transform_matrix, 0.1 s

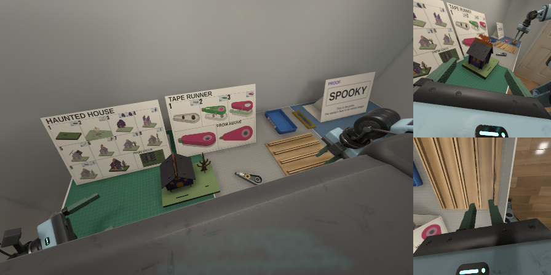R 269 -547 133, 10 1 -99, -98 -17 -10, 28. L 286 238 160, 45 -88 -14, -89 -46 -1, 109. Base. Camera 97 -22 623, 62 -18 -76, -28 -96 0
right matrix: 0.168 -0.981 0.100 0.269 -0.986 -0.168 0.009 -0.547 0.007 -0.100 -0.995 0.133; gripper: 0.028
left matrix: 0.053 -0.890 0.453 0.286 -0.127 -0.456 -0.881 0.238 0.990 -0.011 -0.138 0.160; gripper: 0.109
base: 0.000 0.000 0.000

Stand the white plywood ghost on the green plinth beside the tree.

right matrix: 0.053 -0.998 0.033 0.250 -0.996 -0.051 0.068 -0.582 -0.066 -0.036 -0.997 0.120
left matrix: 0.053 -0.890 0.453 0.286 -0.127 -0.456 -0.881 0.238 0.990 -0.011 -0.138 0.161
